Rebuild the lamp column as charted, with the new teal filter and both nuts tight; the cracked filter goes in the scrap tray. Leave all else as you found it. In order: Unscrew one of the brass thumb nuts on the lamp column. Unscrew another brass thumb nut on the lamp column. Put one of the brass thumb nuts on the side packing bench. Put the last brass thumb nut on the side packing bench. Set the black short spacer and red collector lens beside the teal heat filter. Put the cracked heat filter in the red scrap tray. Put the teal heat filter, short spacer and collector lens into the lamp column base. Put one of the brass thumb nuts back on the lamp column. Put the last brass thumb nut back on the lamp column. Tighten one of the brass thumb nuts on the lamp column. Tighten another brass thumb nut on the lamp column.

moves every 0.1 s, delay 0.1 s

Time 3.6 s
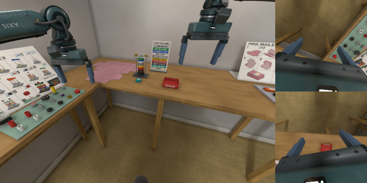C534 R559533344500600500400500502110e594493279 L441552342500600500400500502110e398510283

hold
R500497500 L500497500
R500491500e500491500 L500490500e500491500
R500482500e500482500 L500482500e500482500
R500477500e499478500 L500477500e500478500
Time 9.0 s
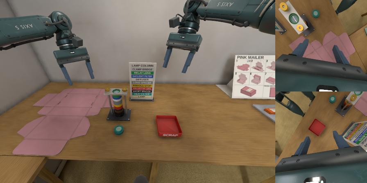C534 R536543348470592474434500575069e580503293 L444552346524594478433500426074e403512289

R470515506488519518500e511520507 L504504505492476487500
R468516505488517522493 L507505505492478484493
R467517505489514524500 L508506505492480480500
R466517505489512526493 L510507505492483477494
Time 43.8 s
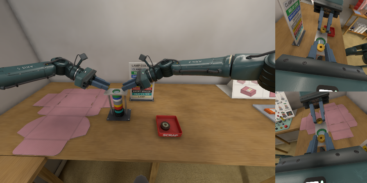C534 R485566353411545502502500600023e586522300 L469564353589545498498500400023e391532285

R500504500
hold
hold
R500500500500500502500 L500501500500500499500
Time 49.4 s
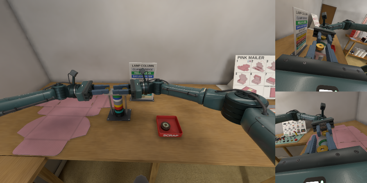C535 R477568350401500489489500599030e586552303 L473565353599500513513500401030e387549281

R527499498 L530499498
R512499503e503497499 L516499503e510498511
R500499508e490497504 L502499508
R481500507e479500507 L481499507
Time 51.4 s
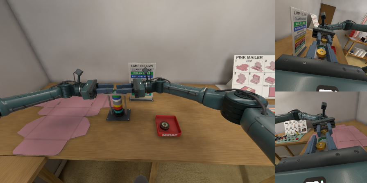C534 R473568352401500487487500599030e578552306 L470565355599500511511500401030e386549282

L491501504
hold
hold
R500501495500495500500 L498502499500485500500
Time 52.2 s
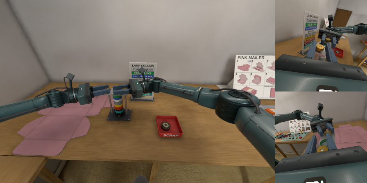C534 R477567349404501473473500596030e576551305 L470564354587499549549500413029e379552268

R511500505499497500483 L505501506500495501484e502504503
R504500504 L502500503
hold
hold
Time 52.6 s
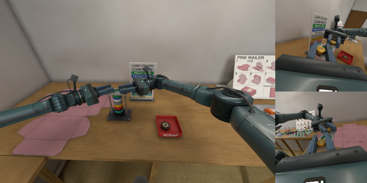C534 R480567350405500467467501595024e573551306 L471565357582500557557500418024e379553269

R502500501501502500500 L503499500500502499500
R502500502501509500500 L504499499500508499500
R501500504500516500500 L504499498500515500500
R502500504500520500500 L504499497500519500500
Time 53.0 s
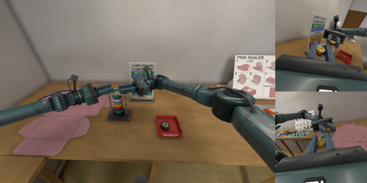C534 R480567351403500475475500597024e579551305 L472565356586500550550500414024e380550271

R502500504500521500500 L504499496500519500500
R502500504500520500500 L503499496500520500500
R501500504500520500500 L503499496500520499500
R501500504500520500500 L503498496500521499500
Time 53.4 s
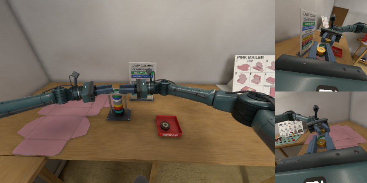C534 R480568353400500503503500600025e591553300 L472565355597500525525500403023e384547279

R501500503500519500500 L502498496500520500500e518496522
R501500502500513500500 L502498497500513500500e514496517
hold
hold
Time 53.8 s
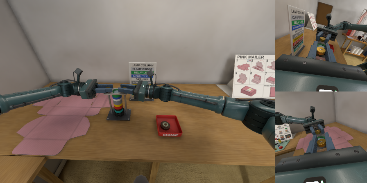C534 R480568354403501522522500597024e595557298 L473565353600501505505500400024e389546284

hold
R500500501500509500500 L501498498500508499500
R500500503500515501500 L501498497500514499500
R501500503500517501500 L501498496500516500500
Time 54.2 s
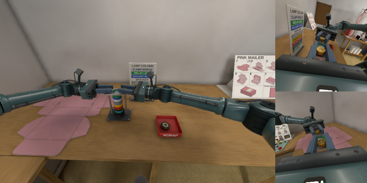C534 R480568354404500529529500596024e596560297 L473565353600500498498500400024e392547287

R501500503500517500500 L501498496500516500500
R501500503500517500500 L501498496500516499500
R501500503500517500500 L501498496500516499500
R501500503500518500500e489535490 L501498496500517500500
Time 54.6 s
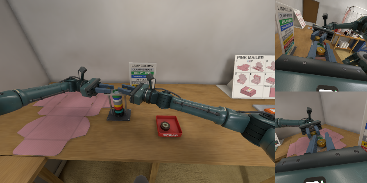C534 R481568356412500548548500588024e596570294 L472565352597500478478500403025e400548295

R502500503500517500500 L501498496500516500500
R501500502500512500500 L501498497500511500500
hold
hold
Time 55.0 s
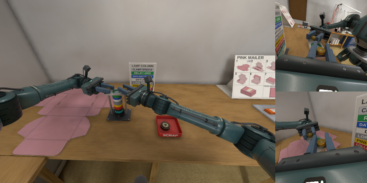C534 R481568356420500561561500580024e594577291 L472566351593500463463499407024e407549299

R500500501500504500519 L502498499500503500519
hold
hold
R501500500
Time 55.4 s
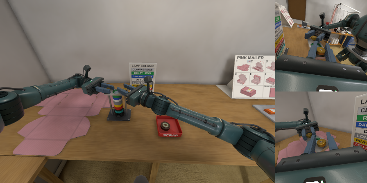C534 R481568357422500562562500578043e593578291 L472566351593500463463500407024e408549300

hold
hold
L499500499
hold
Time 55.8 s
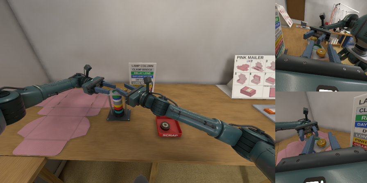C534 R481568356423500563563500577043e593579291 L472565351592500461461500408043e409549300

R501500500 L499500500500500500500
R504499498500497500500 L494499502500497500500
R508498495500492500503 L486497505500493500505
R514496491500486500500 L473493507500488500500
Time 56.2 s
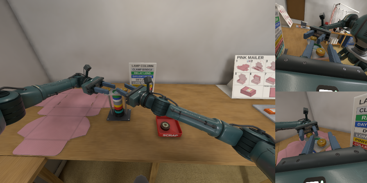C534 R483568356421500561561500579044e596576291 L471565351593500464464500407043e406549298

R521494489500480500504 L464490507500484500510e466489477
R528491490500476500500 L459488505500482500500
R533489494500474500507 L461487502500483500504
R532489498500475500500e508454502 L470489500500487500500
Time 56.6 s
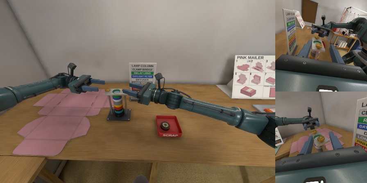C534 R493565352406500533533500594055e608554291 L455560354599500487487500401060e390545286

R529490500500478499500e499466505 L481493500500492500500
R522492501500484499500e496481505 L492497500e495499492
R513495501499489500500 L498499501500499500500
R506497500 L500499500
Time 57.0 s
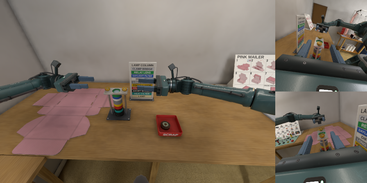C534 R504560352400500505505500600057e607544292 L448557353600500498498500400060e386543281

R502501499500499500503
hold
hold
hold
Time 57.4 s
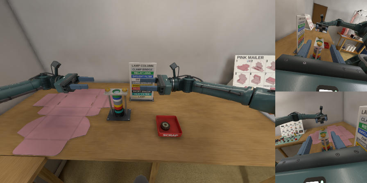C534 R505560352400500503503500600060e607544293 L448557354600500498498500400060e386544281

hold
hold
hold
hold
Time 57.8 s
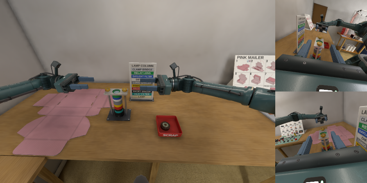C534 R505560352400500503503500600060e607544292 L448557354600500498498500400060e386544281

hold
hold
hold
hold
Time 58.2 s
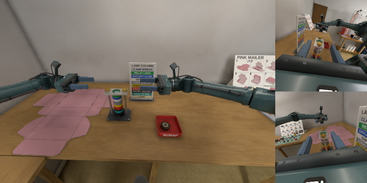C534 R505560352400500503503500600060e607544292 L448557354600500498498500400060e386544281

done
